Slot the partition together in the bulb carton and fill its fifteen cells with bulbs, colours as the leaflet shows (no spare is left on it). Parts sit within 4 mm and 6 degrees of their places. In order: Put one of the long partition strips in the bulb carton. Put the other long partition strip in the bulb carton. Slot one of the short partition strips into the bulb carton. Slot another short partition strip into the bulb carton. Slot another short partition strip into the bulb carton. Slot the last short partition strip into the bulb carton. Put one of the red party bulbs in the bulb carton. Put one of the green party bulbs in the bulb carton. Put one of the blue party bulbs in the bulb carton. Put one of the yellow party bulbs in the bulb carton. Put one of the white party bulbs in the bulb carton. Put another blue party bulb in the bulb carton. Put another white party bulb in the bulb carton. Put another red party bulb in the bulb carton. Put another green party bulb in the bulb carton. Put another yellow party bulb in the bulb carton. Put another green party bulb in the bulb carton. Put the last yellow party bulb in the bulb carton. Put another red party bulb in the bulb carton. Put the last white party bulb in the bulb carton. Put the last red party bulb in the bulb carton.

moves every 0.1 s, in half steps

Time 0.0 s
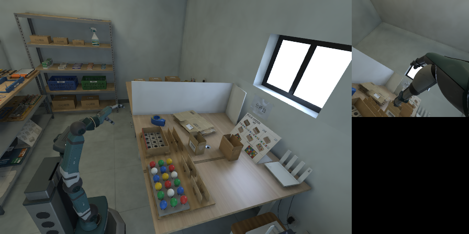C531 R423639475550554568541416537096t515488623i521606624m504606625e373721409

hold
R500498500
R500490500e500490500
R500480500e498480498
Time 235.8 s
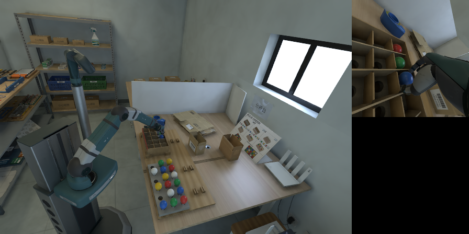C531 R490730550514599501546493589028t515518624i516576625m506545563e431629463

R500486500t500496500i500503500
R500472497i500504500
R501464483500502500500
R503464460500504500500t499500500i500501500m500499504
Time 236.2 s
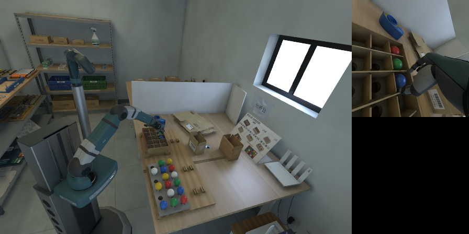C531 R490725549514599501546492589033t515514624i516579625m506545563e430626461

R502472433500506500500t500501500i500499500m500500506
R503486410500508500500m500500506
R504496396498510499500m500500506
R506500392498512499500m500499505
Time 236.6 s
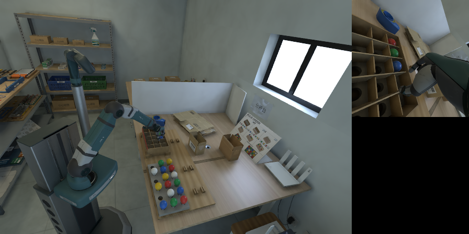C531 R491721532515599500551492586031t515515624i516579625m506544570e427617451

R507500390498512499500m500499504
R507500390497514500500i499500500
R507500390497514500500
R507502390498514499500m500500501
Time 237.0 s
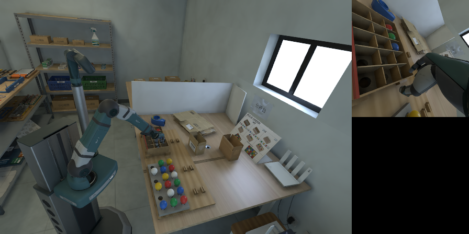C531 R491721509515599498559492580031t515515624i515579625m506543573e424610440

R508502389498516499500
R508500389497516500500
R508500389497516500500
R508500389496518499500
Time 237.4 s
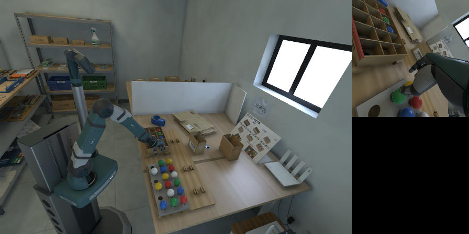C531 R492722486516599496568492573031t515515624i515579625m506543574e421605430

R508500389497520500500
R508500389498520499500
R507502387498522499500
R508502386497522500500
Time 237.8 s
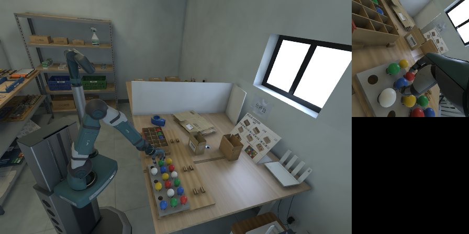C531 R493722463516598492578492562031t515515624i515579625m506543574e417601421

R509502387497524500500
R509506387497524500500
R510514393497524500500
R508524401498522499500
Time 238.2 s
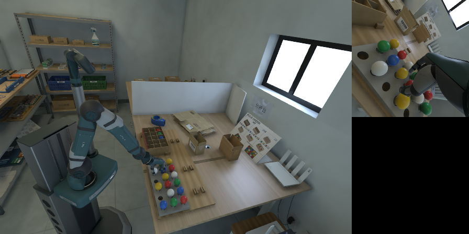C531 R494723441514598489588493548031t515515624i515579625m506543574e416600415

R506528419498518499500
R505524441498514499500
R504516464499508502500
hold
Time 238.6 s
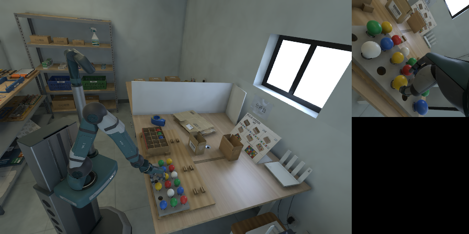C531 R495728429513598487592493538031t515515624i515579625m506543574e420601413

hold
hold
hold
R498514499
R497530497t500505500i500495500
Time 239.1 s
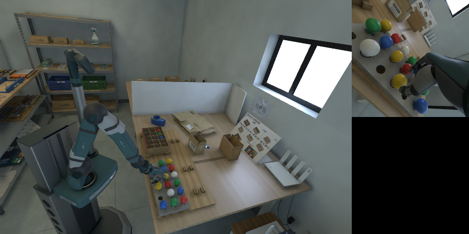C531 R495729428513598486592494538031t515515624i515579625m506543574e421602413

R498536499
R500530500i500495500
R500516500501500498500t500504500i500495500
R500506500t500501500i500498500
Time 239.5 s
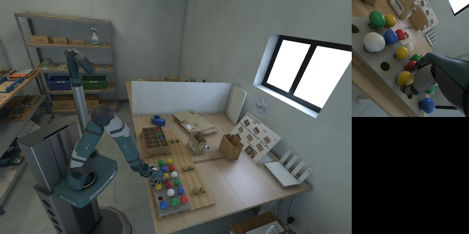C531 R495735428513598486592493538025t515519624i515575625m506543574e427604414

R498504499500500500500t500505499i501494499m500500499
Rt501508499i502492499m500500497
Ri501492499
Ri501491499m500500497
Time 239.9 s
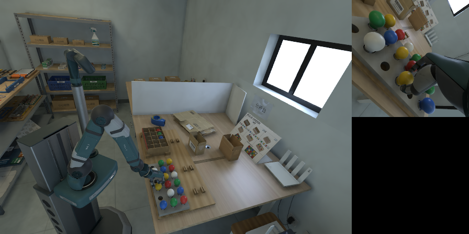C531 R494735428513598486592493538024t515520624i515574625m506543572e427604414

R500500500m500500497
R500486500m500500497
R500466500
R500438500t501508499m500500497
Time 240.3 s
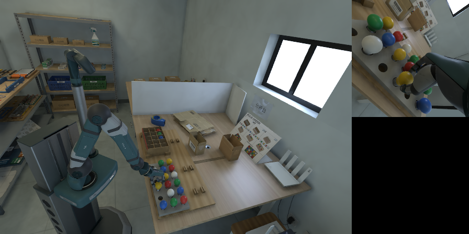C531 R494731428513598486592493538024t515519624i515573626m506543568e424603414

R499420502
R499418510500498500500
R499428523500494500500m500500497
R500448550500486500500
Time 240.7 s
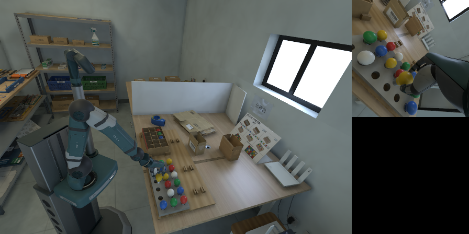C531 R494714431514598487591493541025t516519624i515573626m506543565e407598411

R499468578500480500500
R499484599500476500500m500501498
R499496609500474500500
R499500612500474500500
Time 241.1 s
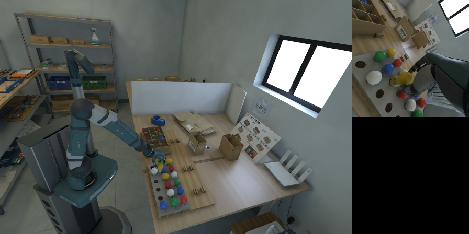C531 R495711451516598489582493557025t516519624i515573626m506544563e407598414

R498502614502474501500
R496500615502476501500
R496500615501476498500
R495502614501478498500
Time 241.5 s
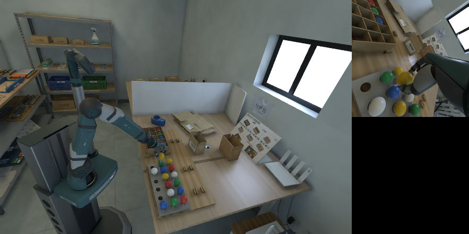C531 R495711474517598492571493570025t516519624i515573626m506544563e413600420

R495502614502478501500
R495502614502480501500
R495502614503482500500
R496502612501482498500
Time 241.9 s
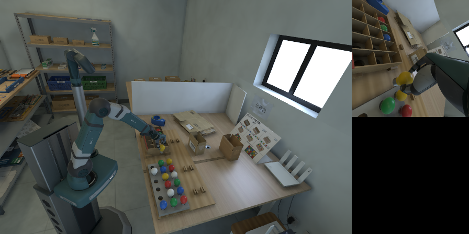C531 R495711497518598494561493579025t516519624i515573626m506544563e418604430

R496502612500482500500
R496502612500484500500
R496502612503486500500
R496502610503486500500
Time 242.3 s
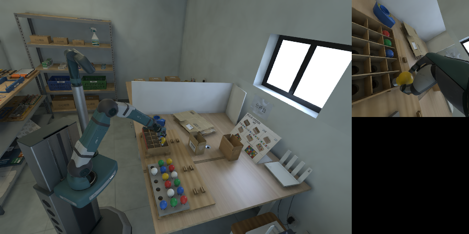C531 R495712520518598496551494586025t516519624i515573626m506544563e424610441

R497504602501488498500
R498518580501490498500
R496534554501494498500
R497538529
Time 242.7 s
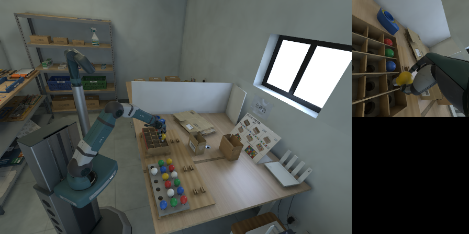C531 R494716535519598498545493589025t516519624i515573626m506544563e427617451

R499534510
R499522502500500500500
R498508499
hold
hold
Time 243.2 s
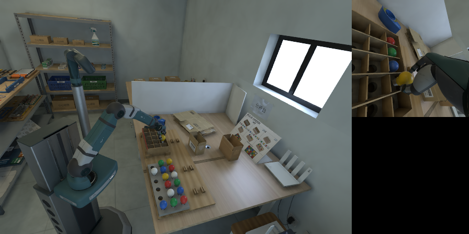C531 R494720536519598498545493589025t516519624i515573626m506544563e429620453

R500512500
R502526501501500498500
R502538501
R503538500
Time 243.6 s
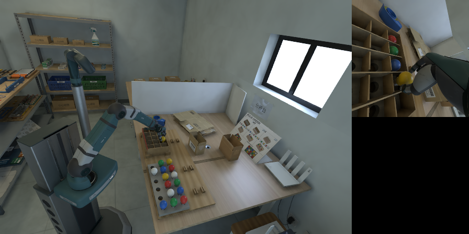C531 R494725536519598498545493589025t516519624i515573626m506544563e430622455

R501532498
R500522500
hold
R500502500
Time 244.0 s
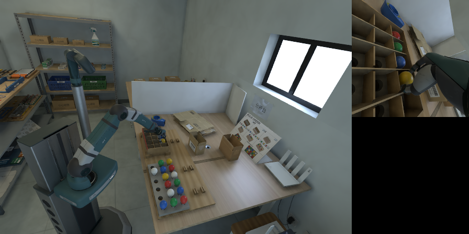C531 R495730536519598498545493589025t516519624i515573626m506544563e432624457

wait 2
Rt500504499i500496499
R500498500t499500500i500499500
Rt500498500i500502500
R500496500t500496500i500504500
R500494500
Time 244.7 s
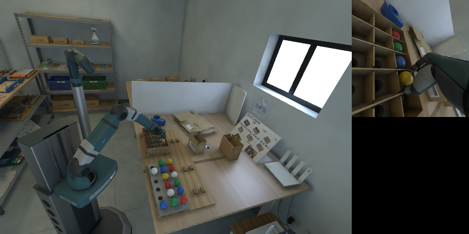C531 R495730536519598498545493589028t516517624i515575625m506544563e432624457

R500490500t500499500i500501500
R500480497t500497500i500504500
R499468492t500498500i500505500
R496464471497502500500t500499500i500503500m500499503
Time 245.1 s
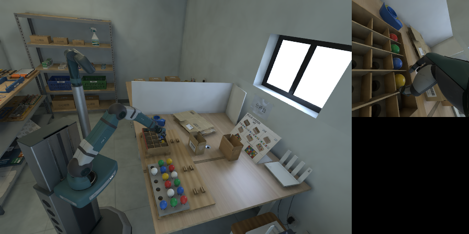C531 R494725535519598498545493589032t516515624i515579625m506544563e430622455

R493466447497504500500t499500500m500499507
R491480418497506500500m500499509
R488492400496508502500i500499500m500500506
R487500392493510502500m500500505
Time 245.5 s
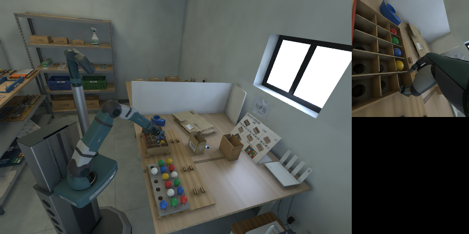C531 R492721517519598495550495587031t515515624i515579625m506543571e426613446

R488502390492510503500
R490502389492510503500
R490502389492512503500
R490502389492514506500
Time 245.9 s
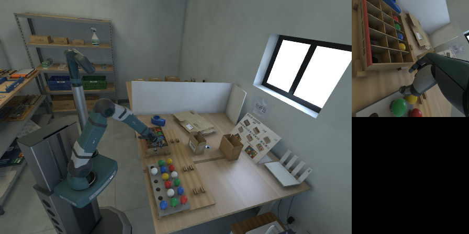C531 R489722494516598489556500583031t515515624i515578625m506543574e422607435

R491502387492514506500
R491504387493514505500
R490510389495516503500
R492520396495516503500
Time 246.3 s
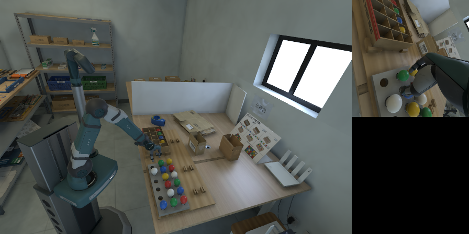C531 R486723472512598484565505576031t515515624i515578625m506543574e417602425

R494528408495516503500
R497528432497512503500
R499522455499508502500
R500512476500504500500
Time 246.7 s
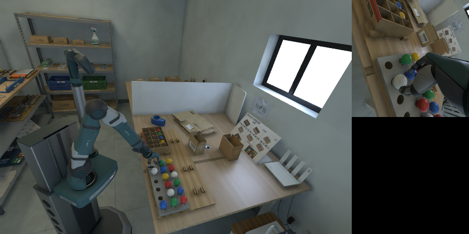C531 R485728459509598481571507570031t515515624i515578625m506543574e418602422

R501502490500502500500
hold
R501500498
hold
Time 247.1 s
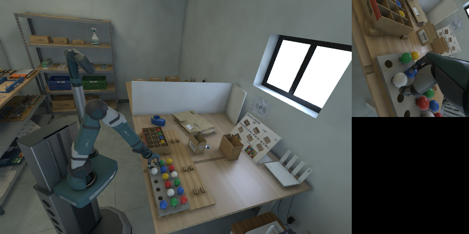C531 R485728459509598481571507570031t515515624i515578625m506543574e418602422

hold
hold
R500514500
R500528500t500505500i500495500
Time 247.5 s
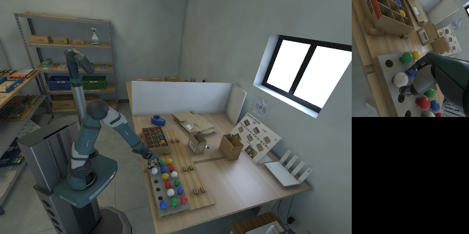C531 R485730459509598481571507570031t515515624i515578625m506543574e419602422

R500534500
R500530500t500505500i500495500
R499518502t500504500i500495500
R500506500t500501500i500499500
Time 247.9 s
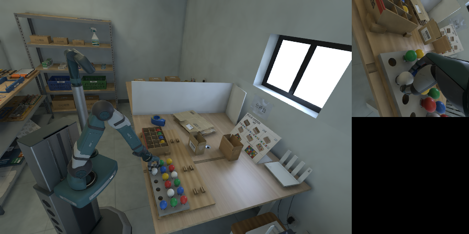C531 R485735459509598481571507570025t515518625i515574626m506543574e424604425

R498504499t501505499i501495499m500500499
Rt501508499i501492499m500500497
hold
Rt501508499m500500497
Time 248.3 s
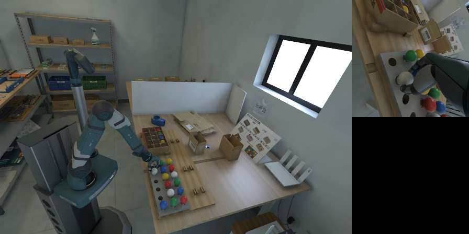C531 R485735459509598481571507570025t515519624i515573626m506543571e424605425

R498500499m500500497
R498486499m500500497
R500466500
R500436500m500500497
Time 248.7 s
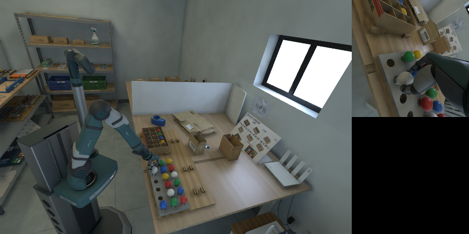C531 R485730459509598481571507570024t515519624i515573626m506543568e421603424

R500416503
R502416510500498500500
R505428525500494500500m500500497
R513450556500488500500
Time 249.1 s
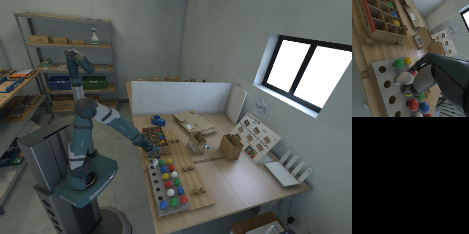C531 R486714463510598481569507572024t515519624i515573626m506543565e409599417

R518470584500484500500
R521486602500482500500m500501499
R521496608500482500500
R520500612500482500500
